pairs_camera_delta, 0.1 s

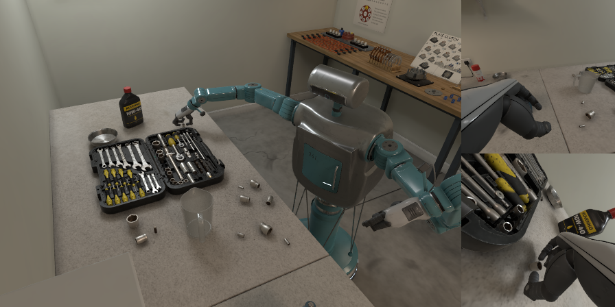R -268 -157 1870, -5 65 76, -99 9 -14, 16, tips 17 25 106, 17 69 108, 7 44 74. L 386 182 902, -36 36 86, 81 -33 48, 17, tips 15 -24 124, 15 -70 126, 7 -43 74. Base. Camera 1807, 1 -82 -57

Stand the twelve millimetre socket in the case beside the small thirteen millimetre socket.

R: position x=+0 y=+0 z=+0 rotation rx=-0.1 ry=+0.0 rz=+0.0 grip=-7 thumb thumb_x=+0 thumb_y=+5 thumb_z=+0 index index_x=+0 index_y=-5 index_z=+0 middle middle_x=+0 middle_y=+0 middle_z=+0 | L: position x=+0 y=+0 z=+0 grip=-1 thumb thumb_x=+0 thumb_y=+0 thumb_z=+0 index index_x=+0 index_y=+1 index_z=+0 middle middle_x=+0 middle_y=+0 middle_z=+0 | base forward=+0 left=+0 turn_left=+0.0
